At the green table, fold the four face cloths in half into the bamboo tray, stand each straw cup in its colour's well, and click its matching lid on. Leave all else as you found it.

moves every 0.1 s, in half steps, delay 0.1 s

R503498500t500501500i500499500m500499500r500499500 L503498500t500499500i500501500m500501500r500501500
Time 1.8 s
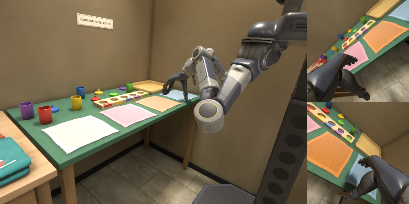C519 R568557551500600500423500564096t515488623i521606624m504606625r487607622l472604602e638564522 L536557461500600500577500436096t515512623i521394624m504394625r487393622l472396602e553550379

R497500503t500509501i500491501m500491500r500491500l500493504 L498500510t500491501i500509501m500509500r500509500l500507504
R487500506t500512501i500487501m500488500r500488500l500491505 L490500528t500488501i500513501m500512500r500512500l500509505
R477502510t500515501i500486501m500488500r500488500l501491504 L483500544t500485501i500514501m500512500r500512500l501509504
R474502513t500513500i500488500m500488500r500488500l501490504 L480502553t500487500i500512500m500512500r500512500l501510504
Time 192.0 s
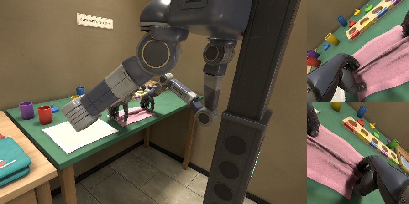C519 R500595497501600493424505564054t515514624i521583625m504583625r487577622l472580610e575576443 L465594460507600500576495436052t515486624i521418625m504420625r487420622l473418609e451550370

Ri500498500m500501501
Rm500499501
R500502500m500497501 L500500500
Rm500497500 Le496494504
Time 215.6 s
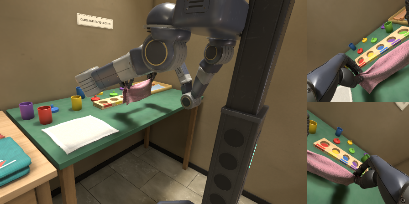C519 R502552526487599506424486564005t512537625i522552626m504562625r487550622l473552609e563569482 L470555488492599513576514436006t516466625i522446627m504444626r487452622l473450609e450532404

B519449500
B520444500
B521441501
B522438501
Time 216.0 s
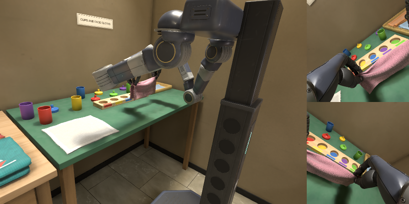C519 R511552552487599506424486564005t512537625i522552626m504562625r487550622l473552609e573569511 L479555513492599513576514436006t516466625i522446627m504444626r487452622l473450609e461532432

B523436500
B524435500
B524434500
B523435500
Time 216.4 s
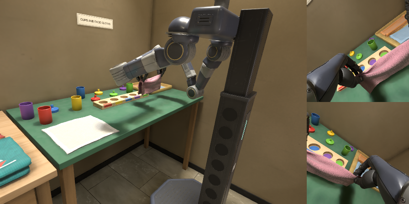C519 R521552577486599506424486564005t512537625i522552626m504562625r487550622l473552609e581569533 L488555538492599512576514437006t516466625i522446627m504444626r487452622l473450609e469532454

B523436500
B522438500
B521441500
B520445500
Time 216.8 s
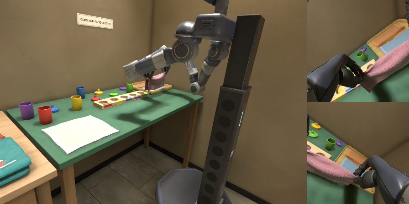C519 R532552609486599506424486564005t512537625i522552626m504562625r487550622l473552609e594569567 L500555570492599512576514437006t516466625i522446627m504444626r487452622l473450609e481532489

R499498496 B519449500
B517453500
B514459500
B512466501
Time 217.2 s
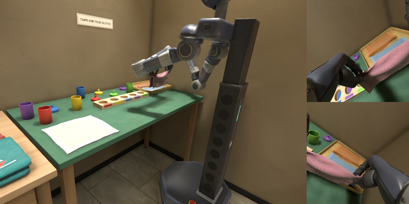C519 R540552631486599505424486564005t512537625i522552626m504562625r487550622l473552609e601569588 L508555593492599512576514437006t516466625i522446627m504444626r487452622l473450609e489532510

B510472501
B508479500
B505486500
B502494500
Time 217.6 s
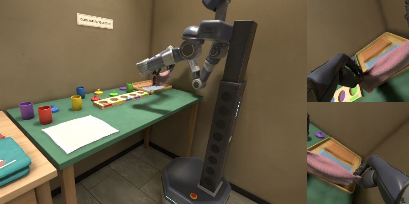C519 R544552643486599505424486564005t512537625i522552626m504562625r487550622l473552609e605569598 L512555604492599512576514437006t516466625i522446627m504444626r487452622l473450609e493532519

hold
hold
hold
hold
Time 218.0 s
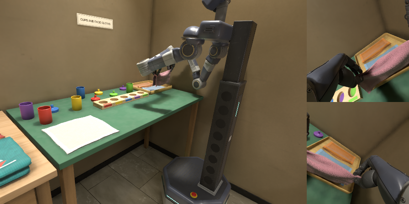C519 R544552642486599506424486564005t512537625i522552626m504562625r487550622l473552609e605569598 L512555604492599513576514437006t516466625i522446627m504444626r487452622l473450609e493532520

hold
hold
hold
hold
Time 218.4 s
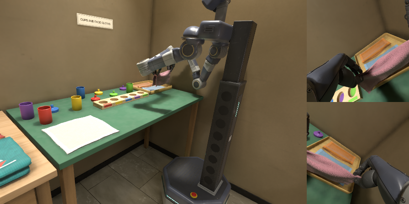C519 R544552643486599506424486564005t512537625i522552626m504562625r487550622l473552609e605569599 L512555604492599512576514437006t516466625i522446627m504444626r487452622l473450609e493532520

hold
hold
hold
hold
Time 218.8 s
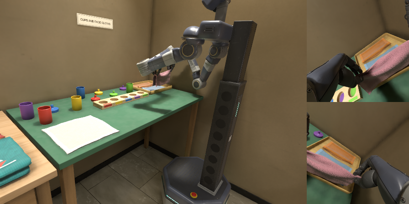C519 R544552643486599506424486564005t512537625i522552626m504562625r487550622l473552609e605569599 L512555604492599512576514437006t516466625i522446627m504444626r487452622l473450609e493532520

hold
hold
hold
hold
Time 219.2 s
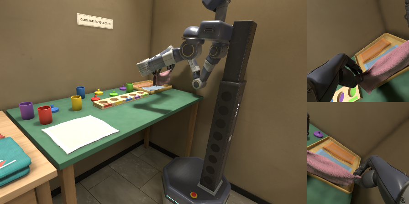C519 R544552643486599506424486564005t512537625i522552626m504562625r487550622l473552609e605569599 L512555604492599512576514437006t516466625i522446627m504444626r487452622l473450609e493532520

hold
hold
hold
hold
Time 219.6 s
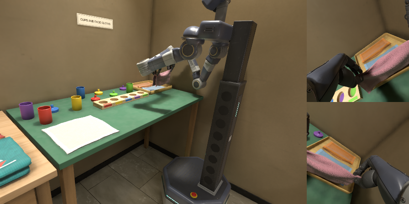C519 R544552643486599506424486564005t512537625i522552626m504562625r487550622l473552609e605569599 L512555604492599512576514437006t516466625i522446627m504444626r487452622l473450609e493532520

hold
R500502500 L497502503
R500504503 L494506508
R498508504 L492508509
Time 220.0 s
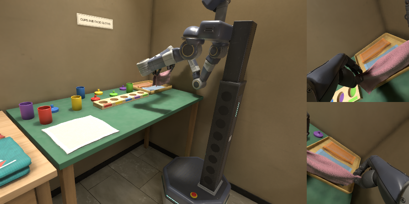C519 R544552643486599506424486564005t512537625i522552626m504562625r487550622l473552609e605569598 L512555604492599512576514437006t516466625i522446627m504444626r487452622l473450609e493532520

R498508504499500499500 L491508511499500499500
R498510504 L490510509
R498510504499500499500 L491512511499500499500
R498512504497500497500 L491514511497500497500
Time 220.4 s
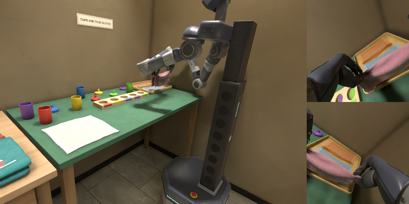C519 R544554644487599505424487564005t512537625i522552626m504562625r487550622l473552609e605569598 L510558607493599512576513437006t516466625i522446627m504444626r487452622l473450609e493533520

R498512504497500497500 L491514511
R496514504497500497500 L491516508499502496500
R496518504496500496500 L493518507498500494500
R496520504498500494500 L493520507496500496500
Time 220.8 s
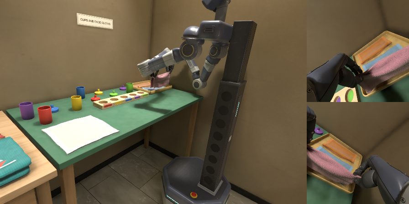C519 R543557646490599503424490564005t512537625i522552626m504562625r487550622l473552609e605569598 L507561610495599510576510436006t516466625i522446626m504444625r487452622l473450609e494534520

R496520504498500494500 L493520507496500496500
R493524504495500494500m500499500 L493522504495500494500
R493526504493500493500 L494526502492500491500e501498504
R491526505493500493500 L493526504493500493500
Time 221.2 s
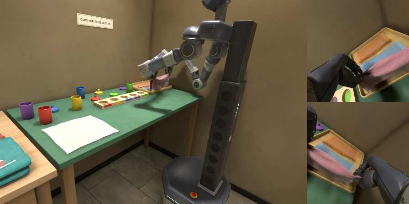C519 R542563647495600499423497564005t512537625i522552626m504561625r487550622l473552609e605569598 L506567611501600505577503436006t516466625i522446626m504444625r487452622l473450609e495535521

R488524508493500493500 L491524505496500493500
R487522509495500494500i499497499 L491522505496500493500
R485522510495500494500 L491520508495500494500
R485522513495500494500 L490520509495500494500
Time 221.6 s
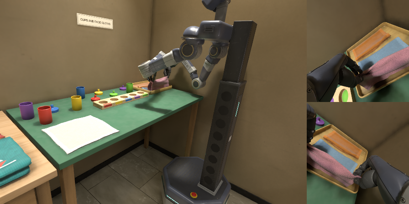C519 R539569649501600494423505564005t511537625i521552626m504561625r487550622l473552609e603568600 L504573613506600501577496436006t516466625i522446626m504444625r487452622l473450609e496536522

R484520515495500494500 L487518509495500494500
R481518514496500496500 L485516510495500494500
R481520514498500494500 L485514510495500494500
R482518513496500493500 L485514510495500494500
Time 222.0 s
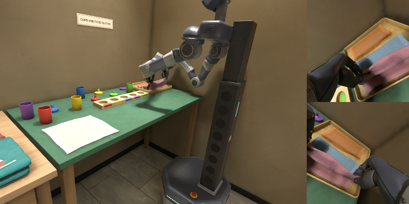C519 R536573652505599490424510564005t511537625i521552626m504561625r487550622l473552609e601566602 L501577615511599497576490436006t515466625i522446626m504444625r487452622l473450609e496535524

R482518513495500494500 L485514510496500496500
R481516514496500496500 L485514510498500494500
R481516514495500494500 L487512512496500493500
R482516513495500494500 L487512512495500494500
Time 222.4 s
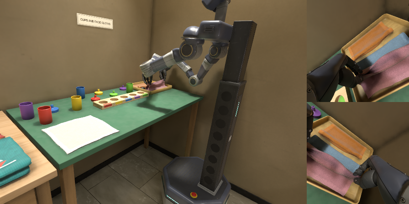C519 R531578656510598486424517563005t511536625i521551626m504561625r487550622l473552609e597562607 L498581618516598493575483437006t515466625i522446626m504444625r487452622l473450609e498534527

R484516515495500494500 L484512512495500494500
R484514515495500494500 L485510510495500494500
R482512513496500496500 L485510510495500494500
R482512513498500494500 L485508510496500496500
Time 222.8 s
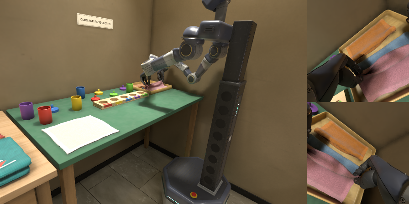C519 R527582660516597481425524562005t511536625i521551626m504561625r487550622l473552609e593559610 L494583621521597488574476437006t515466625i522446626m504444625r487452622l473450609e500532532

R484512512498500494500 L487508509496500496500
R485510510496502496500 L488508508496500496500
R487510509496502496500 L488508508496500496500
R487510509497500497500 L488508508497500497500
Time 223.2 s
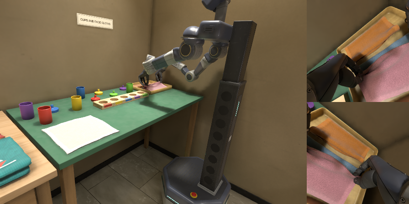C519 R523585663519596478427529562005t511536625i521551626m504561625r487550622l473552609e589554613 L491585623525596485573471438006t515466625i522446626m504444625r487452622l473450609e502530536

R487508509497500497500 L490508506499500496500
R488508508497500497500 L491506505499500496500
R488506508 L491506505497500497500
R490506506499500499500t504505499 L494506505
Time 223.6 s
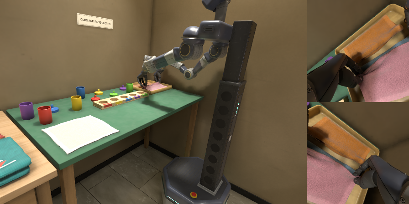C519 R521587665522595476428532561005t511536625i521551626m504561625r487550622l473552609e587552615 L489587625528595483572468439006t515466625i522446626m504444625r487452622l473450609e504529538

R493504507499500499500 L494504502499500499500
R497502503 L497502500
hold
hold
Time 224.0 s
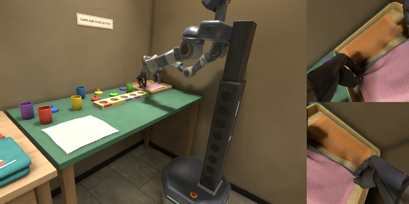C519 R519588666523594475428534560005t511536625i521551626m504561625r487550622l473552609e585549616 L488589627529594482572466439006t515466625i522447626m504444625r487452622l473450609e506528541

hold
hold
R501498499499500499500
hold
L499498496
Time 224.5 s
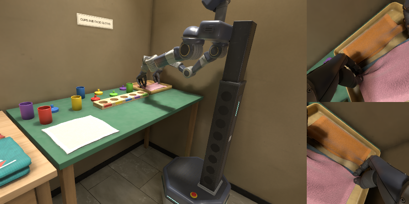C519 R519588666523594474428534560005t511536625i521551626m504561625r487550622l473552609e585549616 L488589627529594482572466439006t515466625i522447626m504444625r487452622l473450609e506528541

R502498496
hold
hold
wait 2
R500498497501500501500t504502500i500501500m500502501r500503500l499503501 L502498496501500501500t500498499i499500499m500498500r500497501l499497501
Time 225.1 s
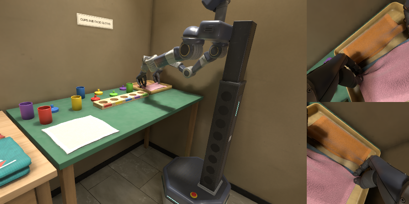C519 R519588666523594474428534560005t511536625i521551626m504561625r487550622l473552609e585549616 L487589626529594482572466439006t515466625i522447626m504444625r487452622l473450609e506528541

R499498499504500504500t503491500i501516502m500510501r499513501l497511502 L502498496503500503500t500509500i500488501m500488501r499488502l497488502
R500498500505500506500t504479500i500525501m500515500r499530501l498525502 L500498497504500504500t500519500i500473501m500477501r499471501l497474502
R501498499505500506500t503476499i500527500m500519500r500530500l500527500 L500498497505500506500t500522500i500473500m500482500r500470500l501469499
R500498497505500506500t501483499i499515497 L500498497505500506500i500483498m500485499r501482498
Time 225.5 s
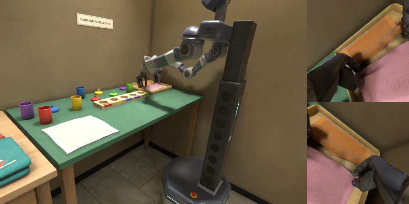C519 R519588667520595477427530561041t515518625i521572628m504576626r486576623l470575612e586551615 L487588627526595484573470438043t515483625i521423627m504425626r486426623l470426611e504529539

R499498499507500507500i500511498l502509498 L499498499507500507500m500492499r501490498e492502491
R500496500507500507500i500506499r501502499l502505498 L499498499507500507500i500498499l501496499e492502491
R500498500507500507500 L501498499505500506500e495502494
R499498499505500506500 L501498499505500506500
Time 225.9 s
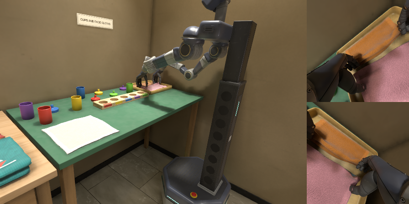C519 R518588667514597482425523563058t515511624i521583626m504583626r488584622l473585609e589554613 L487588627521597489574477437058t515490625i521417625m504417625r487416622l472414609e503530537

R500498497505500506500l500501500 L499498499505500506500
R500498497505500506500 L500498497505500506500
L500498497504500504500
R500498497501500501500
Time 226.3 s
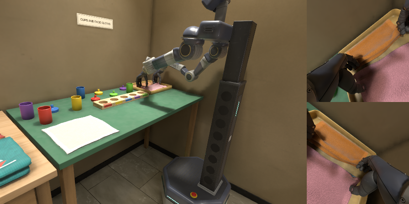C519 R518588667511598485425518563058t515510624i521583626m504583626r488584621l473586609e590556612 L487588627517598492575482436058t515490625i521417625m504417625r487416621l473414609e502531535

hold
hold
R501498499
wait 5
R500488497503500503500 L500492500503500503500
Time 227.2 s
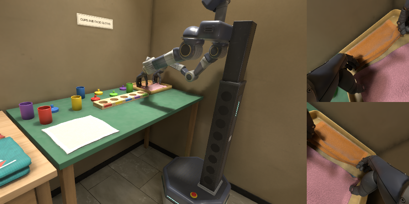C519 R518588667511598485425518563058t515510624i521583626m504583626r488584621l473586609e590556612 L486588627517598492575482436058t515490625i521417625m504417625r487416621l473414609e502531535

R500480497504500504500 L497482503504500504500
R503476497505500506500 L496476501505500506500
R503474497505500506500 L497474500505500506500
R503472497504500504500 L499472499505500506500
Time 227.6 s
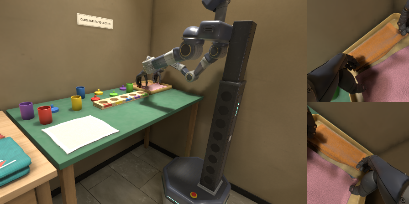C519 R518585667508599488424514564058t515510624i521583626m504583626r488584621l473586609e591557611 L485585628514599495576486436058t515490625i521417625m504417625r487416621l473414609e501531534

R503472495504500504500 L502472496504500504500
R506472492504500504500 L506474492504500504500
R512474489504500504500 L512474489504500504500
R516474485503500503500 L516476485
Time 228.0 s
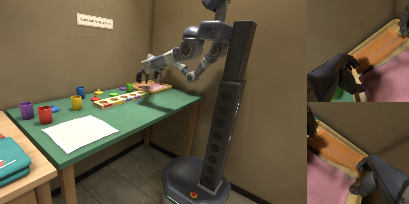C519 R519579666504600491424508564058t515510624i521583626m504583626r488584621l473586609e592558610 L486579628509600499576492436058t515490625i521417625m504417625r487416621l473414609e498530531

R521476481503500503500 L518476481501498501500
R522480480 L521480481501500501500
R522484480 L522484480501500501500e492498488
R519486483500500500500 L522486480
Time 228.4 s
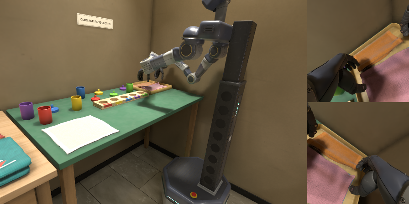C519 R523574663501600493423505564058t515510624i521583626m504583626r488584621l473586609e595561608 L490574624508600500576494436058t515490625i521417625m504417625r487416621l473414609e496530528

R516490485 L518488484
R510494491 L511494488500500500500
hold
R500498497
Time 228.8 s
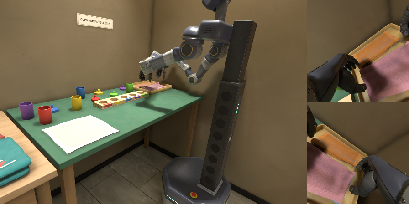C519 R526572661501600493424505564058t515510624i521583626m504583626r488584621l473586609e596562607 L493573622507600500577495436058t515490625i521417625m504417625r487416621l473414609e496531527

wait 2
L501498499
hold
L503498500
hold
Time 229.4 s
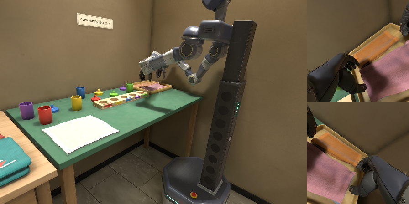C519 R526572660502600493423506564058t515510624i521583626m504583626r488584621l473586609e596562607 L493573622507600500577495436058t515490625i521417625m504417625r487416621l473414609e496531527

hold
hold
R504496486 L504496486
R509492474 L506492473
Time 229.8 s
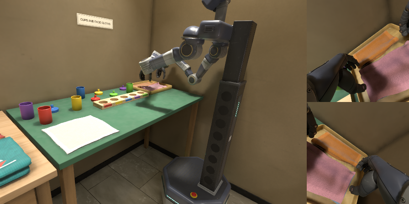C519 R526572660501600493424506564058t515510624i521583626m504583626r488584621l473586609e596562607 L493572621507600500577495436058t515490625i521417625m504417625r487416621l473414609e496531526

R511490464 L509490462
R511488458 L511490455
R513488451 L513490451
R513488448 L514488450e486506467
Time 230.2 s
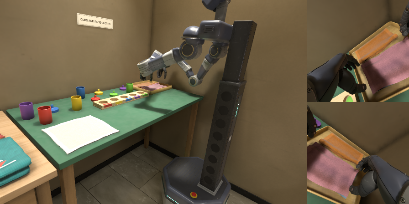C519 R528570651501600493424505564058t515510624i521583626m504583626r488584621l473586609e598565603 L496570612507600501577495436058t515490625i521417625m504417625r487416621l473414609e493534519

R514488447 L514488450e486504467
R514488450 L514486450e489506467
R513488454 L514488453
R512488457 L512490457
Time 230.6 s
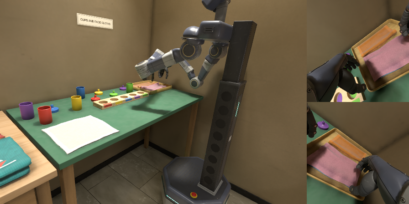C519 R531568641501600493424505564058t515510624i521583626m504583626r488584621l473586609e599567600 L498568603507600501577495436058t515490625i521417625m504417625r487416621l473414609e491535513

R512490462 L509490462
R509492471 L509492471
R504496483 L507496483
hold
